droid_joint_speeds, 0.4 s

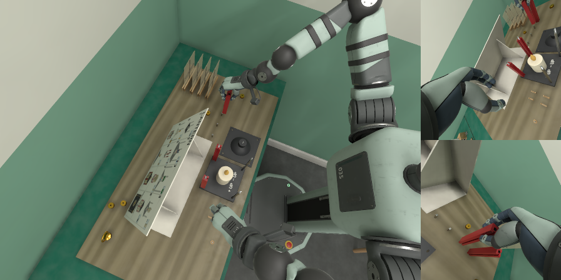R joints 151 48 16 123 39 15 -22, 480 -319 183, 0 0 -100, 98 -18 0, 13, tips 12 25 105, 21 50 107, 5 52 105, -8 34 49. L joints 163 29 22 124 14 -13 -42, 455 139 290, 1 0 -100, -78 63 0, 39, tips 13 -14 104, 20 -66 105, 6 -66 105, -8 -34 55. Torso joints 726. Base. Camera 540 168 880, -2 -39 -92, -99 -14 8

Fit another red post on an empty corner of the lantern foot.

[0.15, -0.13, 0.37, 0.26, -0.13, -0.34, -0.36, 1.00, 0.000, 0.000, 0.000, 0.000, 0.000, 0.000, 0.000, 0.000, 0.000, 0.000, 0.003, -0.004, -0.01, 0.00, 0.00, 0.00, 0.00, 0.01, 0.00, 0.51, 0.000, 0.000, 0.000, 0.000, 0.000, 0.000, 0.000, 0.000, 0.000, 0.000, 0.000, 0.000, 0.003, 0.000, 0.000, 0.000]
